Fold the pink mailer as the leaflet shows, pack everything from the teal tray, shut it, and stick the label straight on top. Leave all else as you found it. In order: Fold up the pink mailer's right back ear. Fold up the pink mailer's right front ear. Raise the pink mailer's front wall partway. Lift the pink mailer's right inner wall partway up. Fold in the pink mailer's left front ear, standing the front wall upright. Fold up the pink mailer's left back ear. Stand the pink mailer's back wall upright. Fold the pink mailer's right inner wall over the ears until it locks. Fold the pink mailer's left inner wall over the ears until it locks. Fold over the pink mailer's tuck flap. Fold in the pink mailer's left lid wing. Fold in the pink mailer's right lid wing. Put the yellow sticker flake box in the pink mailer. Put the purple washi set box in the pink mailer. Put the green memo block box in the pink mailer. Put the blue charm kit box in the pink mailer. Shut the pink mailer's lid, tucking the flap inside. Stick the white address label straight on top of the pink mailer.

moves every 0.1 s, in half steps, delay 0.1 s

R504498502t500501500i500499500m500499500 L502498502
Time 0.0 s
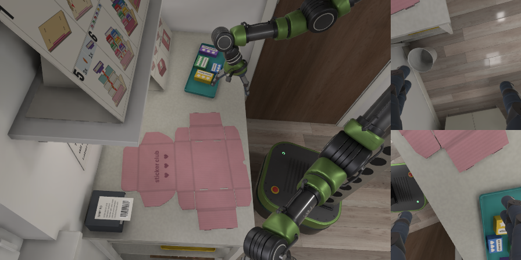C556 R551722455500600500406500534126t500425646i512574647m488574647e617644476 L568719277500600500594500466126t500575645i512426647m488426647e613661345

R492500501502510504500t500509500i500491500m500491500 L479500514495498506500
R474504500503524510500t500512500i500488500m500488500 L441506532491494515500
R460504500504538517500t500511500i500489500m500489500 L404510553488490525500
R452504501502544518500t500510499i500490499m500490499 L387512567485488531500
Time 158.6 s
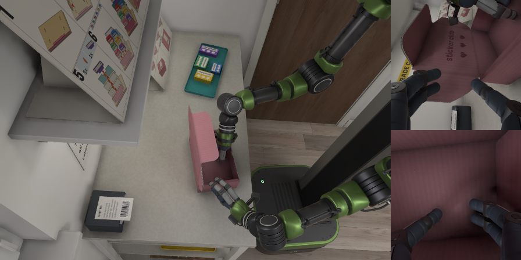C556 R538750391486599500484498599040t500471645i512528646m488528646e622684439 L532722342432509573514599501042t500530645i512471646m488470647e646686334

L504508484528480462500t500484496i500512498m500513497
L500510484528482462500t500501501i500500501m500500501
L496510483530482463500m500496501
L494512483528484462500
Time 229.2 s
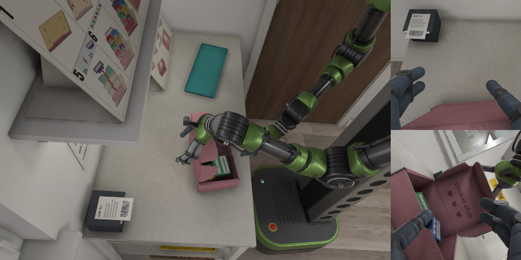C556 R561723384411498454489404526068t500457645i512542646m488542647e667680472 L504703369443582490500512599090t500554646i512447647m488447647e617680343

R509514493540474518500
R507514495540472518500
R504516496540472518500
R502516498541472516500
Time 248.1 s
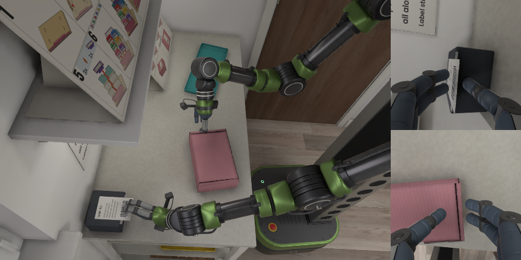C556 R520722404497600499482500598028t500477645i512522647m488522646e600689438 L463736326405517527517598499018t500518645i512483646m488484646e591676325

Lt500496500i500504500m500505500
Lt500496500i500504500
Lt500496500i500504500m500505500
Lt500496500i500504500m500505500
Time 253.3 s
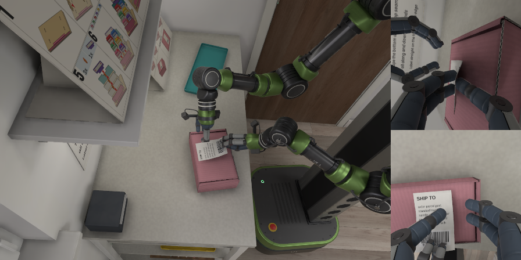C556 R522724393497600499482500598028t500477645i512522647m488522646e601689435 L543728388411543514545589508000t500507644i512494646m488495646e657699334

R511550453
R506552484
R502544498
R502532500
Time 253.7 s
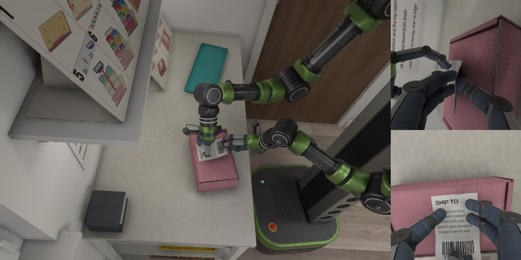C556 R523731384497600499482500598028t500477645i512522647m488522646e602689432 L543729387411543515545589508000t500507644i512494646m488495646e658699333

R502524500
R502516500
hold
Rm500500501
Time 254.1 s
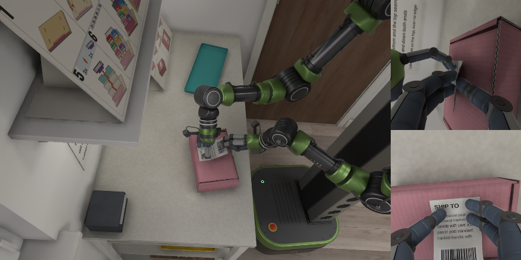C556 R523734384497600499482500598027t500477645i512522646m488522646e602689432 L543729388411543515545589508000t500507644i512494646m488495646e658699333

Rm500501501
Rt500503500i500498500m500498500
Rt500506498i500495499m500496499
Rt500507498m500495499 Lt500496498i500504498m500505498
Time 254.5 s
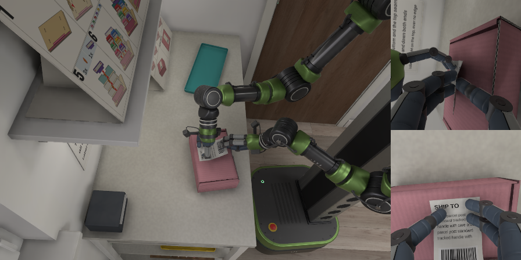C556 R523734384497600499482500598027t500478645i512522646m488522646e602689432 L543729388411543515545589508000t500507644i512494646m488495646e658699333

Ri500495499 Lt500501500i500501500m500501500
R504512500500500500500 Lt500502500i500498500m500498500
Rt500500501 Lt500503500i500497500m500497500
Rt500498501i500499501m500499501 Lt500503500i500496500m500496500
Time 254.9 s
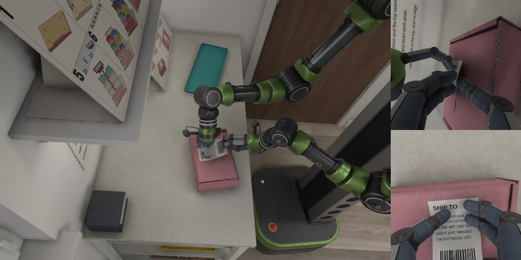C556 R523734385496600500482500598018t500484643i512519645m488520645e602689432 L543729388411544515545589508000t500509644i512493646m488494647e658699333

Rt500497501i500501501 Lt500509500i500491500m500490500
Rt500496501m500500501 Lt500511501i500491501m500490500
Rt500495501i500502501 Lt500512501
Rt500495502m500501502 Lt500509501
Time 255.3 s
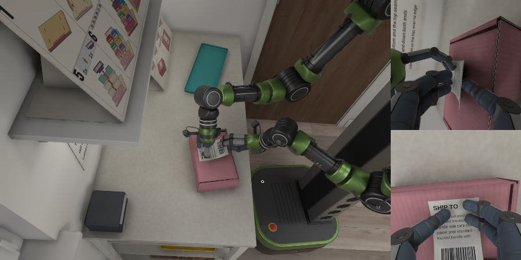C556 R523734384496600500482500598018t500483643i512518645m488520645e602689432 L543729388411543515545589508016t500518645i512485646m488485646e658699333

Lt500506500i500498500
Ri500503502 Lt500503500
Lt500501500
Rt500496501m500501501 Lt500499500
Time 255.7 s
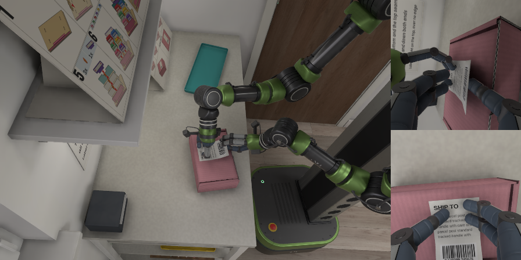C556 R523734384496600500482500598020t500482644i512519645m488520645e602689432 L543729388411543515545589508025t500525645i512483647m488482647e658699333

Lt500498500
Rt500496501 Lt500497500
hold
Lt500497501
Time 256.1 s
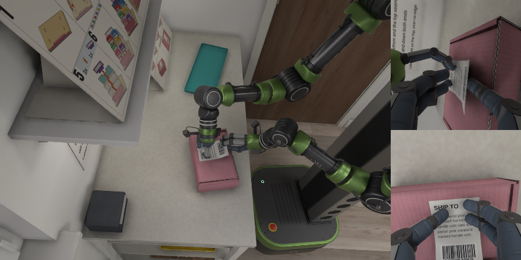C556 R523734384496600500482500598021t500481644i512519646m488520645e602689432 L543729388411543515545589508023t500523645i512482647m488482647e658699333

hold
L500500500
Lt500499500
Lt500499500
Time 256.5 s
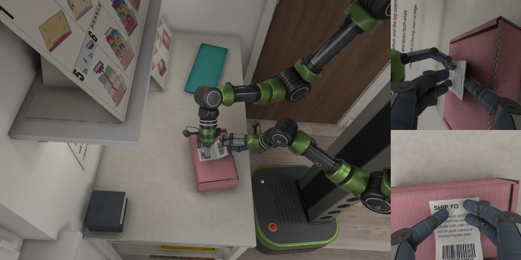C556 R523734384496600500482500598021t500481644i512519646m488520645e602689432 L543729388411543515545589508021t500520646i512482647m488482647e658699333

L500500500
hold
Lt500500499
hold
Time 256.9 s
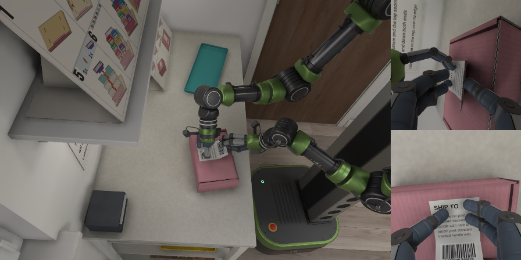C556 R523734384496600499482500598021t500481644i512519646m488520645e602689432 L543729388411543515545589508020t500519646i512482647m488482647e658699333

hold
R502514500 L504500500
L506500501
L508500501
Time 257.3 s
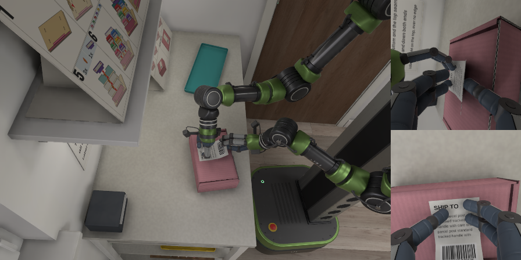C556 R523734384496600499482500598021t500481644i512519646m488520645e602689432 L543729388411543515545589508020t500519645i512482647m488482647e658699333

L510500501
L510500501
L512498501
L514498501
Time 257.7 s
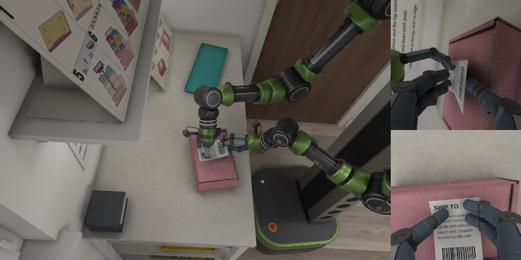C556 R523734384496600500482500598021t500481644i512519646m488520645e602689432 L544729388411543515545589508021t500521646i512482647m488482647e658699333

L514498501t500499500
L514498501
L514498501
L514498501t500498499
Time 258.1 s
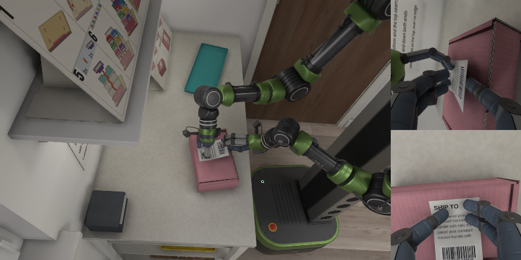C556 R523734384496600500482500598021t500481644i512519646m488520645e602689432 L545729388411543514544589508022t500521646i512482647m488482647e659699332

L514498501
Lt500497498
hold
L510498501
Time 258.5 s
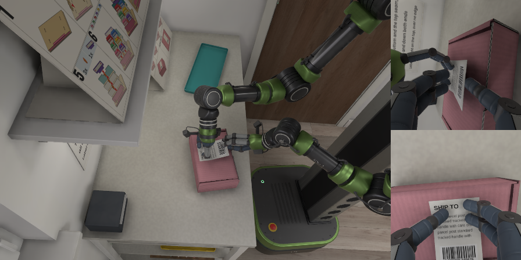C556 R523734384497600500482500598022t500481644i512519646m488520645e602689432 L545729388411543514544589508022t500521646i512482647m488482647e659699332

hold
Lt500498498
Lt500498499
hold
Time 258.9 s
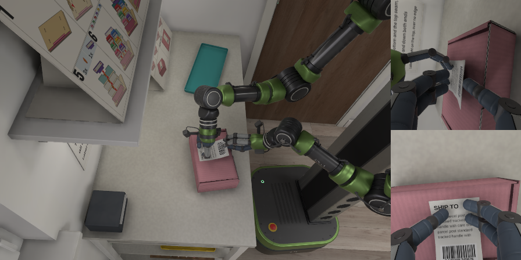C556 R523734384496600499482500598022t500481644i512519646m488520645e602689432 L547729388411543515545589508019t500519644i512482647m488482647e660699332

L500500500t500501501
L508500499
L521500494
L536496479
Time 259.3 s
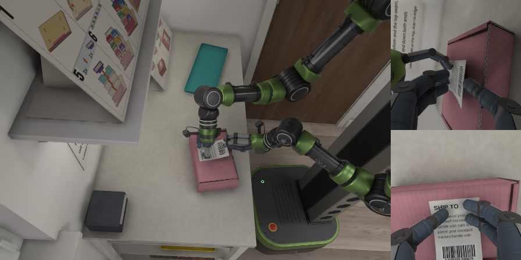C556 R523734384496600499482500598022t500481644i512519646m488520645e602689432 L547729388411543515545589508020t500519645i512482647m488482647e660699332

L548490458
L553476425
R504512500 L554466397
R508500501 L544458376
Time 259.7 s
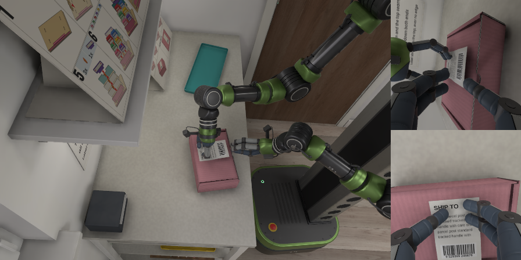C556 R523734384496600499482500598022t500481644i512519646m488520645e602689432 L555727381411544515545589508020t500519645i512482647m488482647e667697327

R514486503 L534458375
R537480508 L521466408
R557478512i500502500
R557492512t500499501m500501501
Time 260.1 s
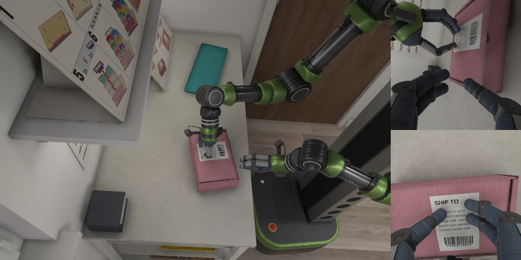C556 R526732384497600499482500598026t500478645i512521647m488521646e603690432 L559721362411544515545589508020t500519645i512482647m488482647e682694327

R541510508i500501500 L504498496
R522514504
R508512501
hold
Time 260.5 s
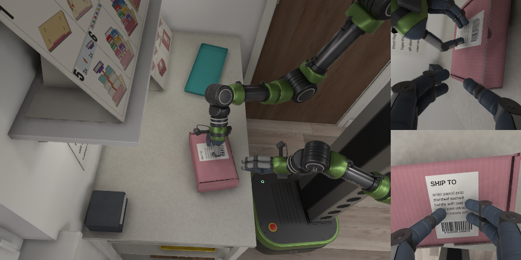C556 R532733386497600499482500598028t500477646i512522647m488522647e610693434 L560720361411544515545589508020t500519645i512482647m488482647e683693327

hold
hold
R504508500 L504498502
R504516500
R504518500
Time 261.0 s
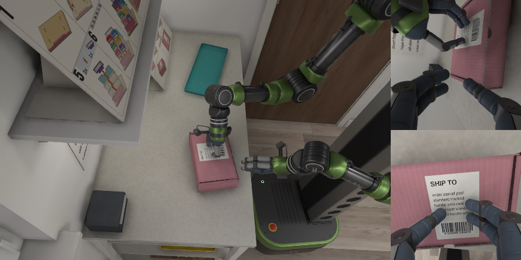C556 R532734386497600499482500598028t500477646i512522647m488522647e610693434 L560720361411543515545589508020t500519645i512482647m488482647e684693327

R504514500500502500500m500499500 L502500500
R508500503t500499500m500499500
R516486504
R537478508m500499500
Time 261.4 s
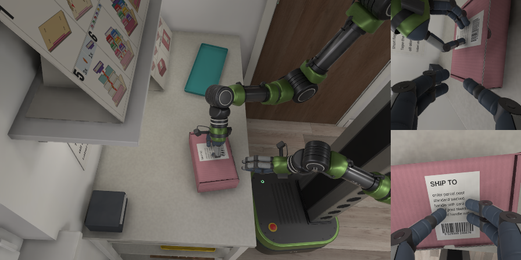C556 R532734386496600499483500599028t500478646i512522647m488523647e610693434 L560720361411543515545589508020t500519645i512482647m488482647e684693327

R555476509
R557492510
R543512508
R522526504
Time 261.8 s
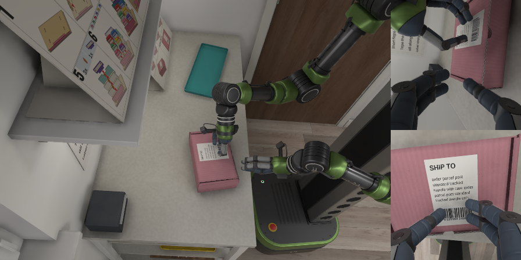C556 R539731387496600499483500599028t500477646i512522647m488522647e616695436 L560720361411544515545589508020t500519645i512482647m488482647e684693327

R508532503
R502524502
hold
hold
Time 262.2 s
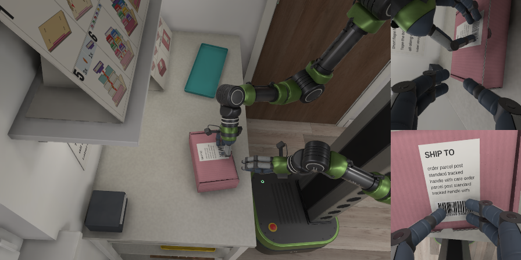C556 R541734387496600499483500599028t500477645i512522646m488522646e619696437 L560720361411543515545589508020t500519645i512482647m488482647e684693327

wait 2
R502510502
R502488502
R502468502m500501501
R502462500t500501500
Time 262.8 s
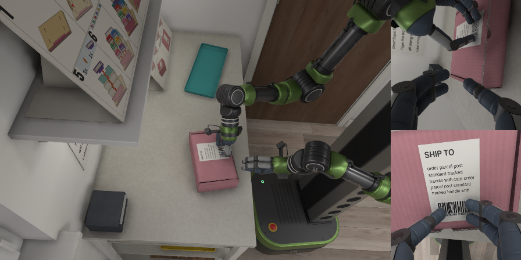C556 R542734387496600499483500599028t500476645i512522646m488522646e619696437 L560720361411543515545589508020t500519645i512482647m488482647e684693327

hold
hold
Rm500499500
hold
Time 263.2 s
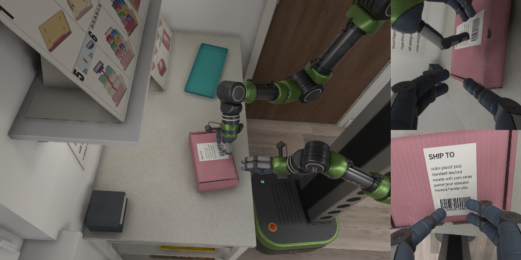C556 R542730387497600499483500599028t500477645i512522647m488523647e618696437 L560720361411544515545589508020t500519645i512482647m488482647e684693327

hold
R492480519t500492500i500508500m500508500 L508490497t500508500i500491500m500491500
R484460539t500484500i500516500m500516500 L515480493t500517500i500483500m500483500
R472444562 L519472490t500519500i500481500m500481500
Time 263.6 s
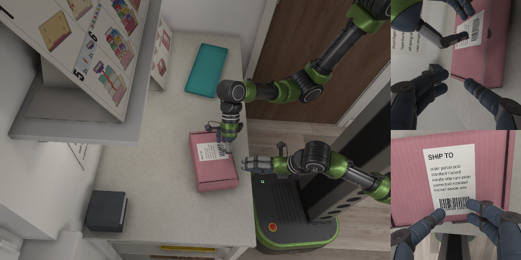C556 R541728388497600499483500599034t500474646i512525647m488525647e618695437 L561719361411544515545589508027t500523645i512479647m488479647e684693327

R465440575t500490500 L519468490
R454438584 L519468490
R450440582 L517470490t500502500
R462456559 L513478491
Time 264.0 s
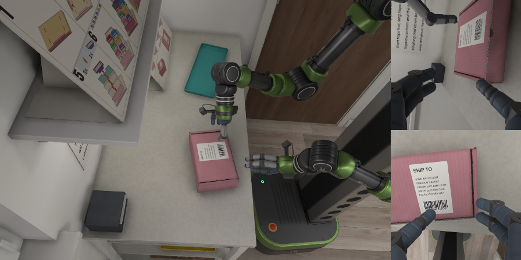C556 R535719400496600499483501599059t500461646i512538647m488537647e613694438 L564715359411544515545589508059t500539645i512463647m488463647e686692327

R479474532 L509488495
hold
hold
hold
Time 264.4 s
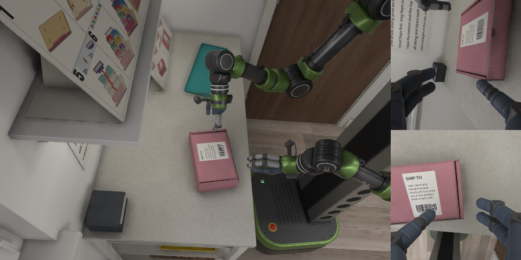C556 R531714406497600499483500599059t500461646i512538647m488538647e608692440 L565712358411544515545589508060t500539645i512463647m488462647e688692327

hold
R502500502
hold
hold
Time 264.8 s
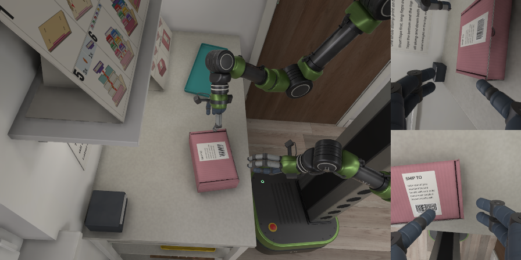C556 R531714406497600499483500599059t500461646i512538647m488538647e607692440 L565712358411544515545589508060t500539645i512463647m488462647e688692327

hold
hold
hold
hold
